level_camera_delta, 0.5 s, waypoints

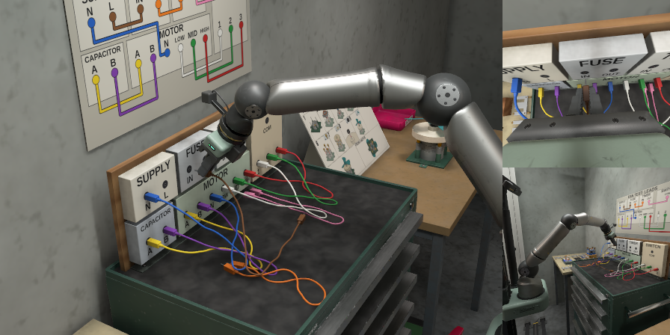R -118 589 1232, -49 81 31, 54 0 84, 12. Camera 1732, -1 43 90, 100 3 0

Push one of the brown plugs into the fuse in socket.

R481501512500499500488
